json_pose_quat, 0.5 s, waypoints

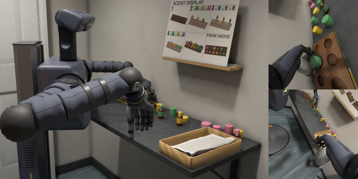R 304 -323 973, 0 0 -100, 39 92 0, 62, tips 15 9 125, 21 85 125, 4 85 126, -13 86 122, -27 88 109. L 448 563 848, 20 27 -94, -81 59 0, 42, tips 14 -20 124, 24 -77 125, 6 -77 125, -10 -43 56, -22 -42 51. Base. Camera 217 -1249 1342, 8 97 -24, 100 -8 1
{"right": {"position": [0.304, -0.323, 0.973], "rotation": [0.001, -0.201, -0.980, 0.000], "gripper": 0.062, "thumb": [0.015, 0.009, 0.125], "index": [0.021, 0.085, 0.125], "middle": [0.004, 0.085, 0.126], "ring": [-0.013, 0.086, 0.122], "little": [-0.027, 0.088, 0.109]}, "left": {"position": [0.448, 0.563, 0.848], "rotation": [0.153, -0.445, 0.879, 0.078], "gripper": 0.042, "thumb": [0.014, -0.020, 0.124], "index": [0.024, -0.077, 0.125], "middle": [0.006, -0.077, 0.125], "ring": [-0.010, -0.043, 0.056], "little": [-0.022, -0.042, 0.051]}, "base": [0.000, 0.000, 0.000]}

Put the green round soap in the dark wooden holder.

{"right": {"position": [0.305, -0.324, 0.973], "rotation": [0.001, -0.200, -0.980, -0.001], "gripper": 0.061, "thumb": [0.015, 0.010, 0.125], "index": [0.021, 0.086, 0.125], "middle": [0.004, 0.086, 0.126]}, "left": {"position": [0.448, 0.563, 0.842], "rotation": [0.153, -0.449, 0.877, 0.079], "gripper": 0.027, "thumb": [0.015, -0.033, 0.122], "index": [0.023, -0.070, 0.124], "middle": [0.006, -0.070, 0.124], "little": [-0.021, -0.041, 0.051]}, "base": [0.000, 0.000, -0.001]}
